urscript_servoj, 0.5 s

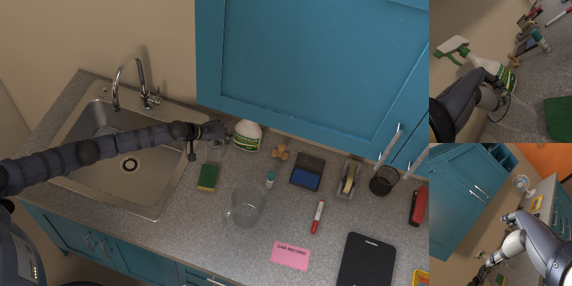R joints 18 48 22 127 -113 56 -89, 516 -299 1362, 51 86 -3, 86 -51 2, 96, tips 15 -12 123, 21 106 124, 4 106 125, -13 107 122, -28 104 102. L joints 59 20 -39 42 36 -31 -2, 825 273 993, 40 7 -92, -91 20 -38, 8, tips 15 -33 124, 24 -56 125, 7 -57 125, -10 -40 66, -22 -39 60. Torso joints 800. Camera 401 -532 2413, 23 48 -84, 91 -40 2
servoj([0.3062, 0.8374, 0.3808, 2.2186, -1.9697, 0.9707, -1.5566]) # right
rq_move(0) # right
set_thumb([0.015, -0.012, 0.123]) # right
set_index([0.021, 0.106, 0.124]) # right
set_middle([0.004, 0.106, 0.125]) # right
set_ring([-0.013, 0.107, 0.122]) # right
set_little([-0.028, 0.104, 0.102]) # right
servoj([1.0228, 0.3471, -0.6815, 0.7263, 0.6324, -0.5329, -0.0351]) # left
rq_move(233) # left
set_thumb([0.015, -0.033, 0.124]) # left
set_index([0.024, -0.056, 0.125]) # left
set_middle([0.007, -0.057, 0.125]) # left
set_ring([-0.010, -0.040, 0.066]) # left
set_little([-0.022, -0.039, 0.060]) # left
set_torso([0.800])

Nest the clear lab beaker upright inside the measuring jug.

rq_move(255) # left
set_thumb([0.016, -0.051, 0.119]) # left
set_index([0.022, -0.044, 0.123]) # left
set_middle([0.006, -0.045, 0.122]) # left
set_ring([-0.010, -0.040, 0.064]) # left
set_little([-0.021, -0.039, 0.059]) # left
